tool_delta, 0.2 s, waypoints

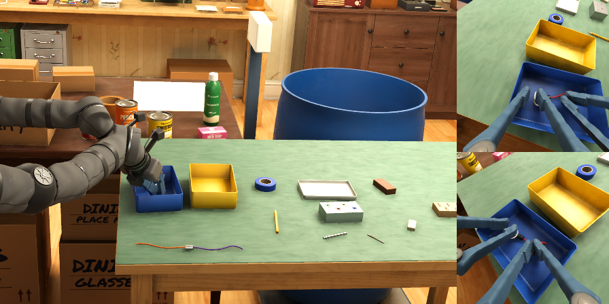R -137 817 1624, 27 77 58, 91 0 -42, 0. L -164 816 1700, 60 78 19, 31 0 -95, 14. Camera 846, 2 39 92, 100 -6 0

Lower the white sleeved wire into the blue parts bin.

R500500500 L499500497500497500500
